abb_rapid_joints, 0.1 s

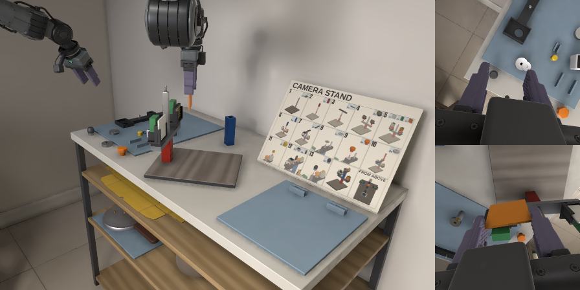R joints -15 6 -23 108 -6 -93 97, 310 -115 246, 0 0 -100, -92 -39 0, 60. L joints -41 16 0 114 -5 -40 19, 289 300 218, 53 0 -85, 0 -100 0, 48. Torso joints 761. Base. Camera -615 -669 511, 83 40 -39, 45 -89 4
T_ROB_R: MoveAbsJ [-14.6,5.9,-23.1,108.3,-5.7,-92.8,96.5], vmax, fine, tool0;
T_ROB_R: g_MoveTo 59.7;
T_ROB_L: MoveAbsJ [-41.2,16.3,-0.3,113.8,-5.4,-39.9,19.3], vmax, fine, tool0;
T_ROB_L: g_MoveTo 48.1;
Set_torso [761.4];
Set_base [0.0,0.0,0.0];

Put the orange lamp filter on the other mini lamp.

T_ROB_R: MoveAbsJ [-10.6,6.1,-30.4,107.4,-1.9,-94.8,104.4], vmax, fine, tool0;
T_ROB_R: g_MoveTo 49.7;
T_ROB_L: MoveAbsJ [-41.3,16.3,-0.3,113.8,-5.4,-39.9,19.3], vmax, fine, tool0;
Set_base [0.0,0.1,0.0];
